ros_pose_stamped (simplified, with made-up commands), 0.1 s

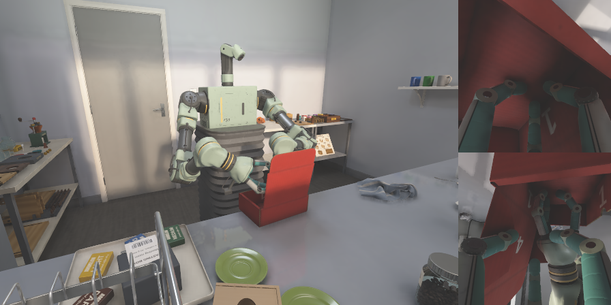R 560 -83 916, 23 81 -54, -82 46 34, 51, tips 0 -35 147, 29 17 147, -29 17 146. L 549 -8 800, 22 -7 -97, 42 91 2, 28, tips 0 23 147, 18 -11 145, -19 -11 147. Base. Camera 1175 -491 1238, -88 38 -27, 40 92 -2
right_pose: {position: {x: 0.5601, y: -0.0833, z: 0.9161}, orientation: {x: -0.371, y: 0.794, z: 0.364, w: 0.316}}
right_gripper: {position: 0.0514}
right_thumb: {thumb_x: 0.0000, thumb_y: -0.0348, thumb_z: 0.1472}
right_index: {index_x: 0.0287, index_y: 0.0166, index_z: 0.1468}
right_middle: {middle_x: -0.0286, middle_y: 0.0167, middle_z: 0.1464}
left_pose: {position: {x: 0.5491, y: -0.0080, z: 0.8003}, orientation: {x: 0.215, y: 0.970, z: -0.013, w: 0.114}}
left_gripper: {position: 0.0282}
left_thumb: {thumb_x: 0.0000, thumb_y: 0.0230, thumb_z: 0.1466}
left_index: {index_x: 0.0179, index_y: -0.0109, index_z: 0.1455}
left_middle: {middle_x: -0.0194, middle_y: -0.0113, middle_z: 0.1465}
base: {forward: 0.0000, left: 0.0000, turn_left: 0.000}

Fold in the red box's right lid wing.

right_pose: {position: {x: 0.5360, y: -0.0965, z: 0.9136}, orientation: {x: -0.444, y: 0.756, z: 0.360, w: 0.319}}
right_gripper: {position: 0.0533}
right_thumb: {thumb_x: 0.0000, thumb_y: -0.0368, thumb_z: 0.1481}
right_index: {index_x: 0.0289, index_y: 0.0168, index_z: 0.1469}
right_middle: {middle_x: -0.0282, middle_y: 0.0167, middle_z: 0.1466}
left_pose: {position: {x: 0.5458, y: -0.0072, z: 0.7898}, orientation: {x: 0.216, y: 0.970, z: -0.011, w: 0.111}}
left_gripper: {position: 0.0580}
left_thumb: {thumb_x: 0.0000, thumb_y: 0.0260, thumb_z: 0.1466}
left_index: {index_x: 0.0549, index_y: -0.0279, index_z: 0.1495}
left_middle: {middle_x: -0.0224, middle_y: -0.0133, middle_z: 0.1465}
